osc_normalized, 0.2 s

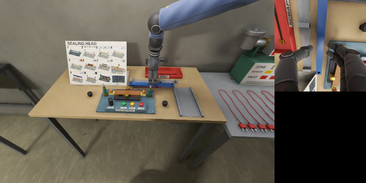R 773 -154 71, -1 0 -100, -99 12 1, 42, tips 0 -33 176, 15 32 178, -15 32 178. Base. Head -4 43. Camera 139 -10 573, 72 -5 -69, -7 -100 0

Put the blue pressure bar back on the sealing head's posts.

[0.000, -0.001, -0.014, 0.000, 0.000, 0.000, 0.45, 0.000, 0.000, 0.000, 0.000, 0.000, 0.000, 0.000, 0.000, 0.000, 0.000, 0.000, 0.000, 0.000, 0.000]
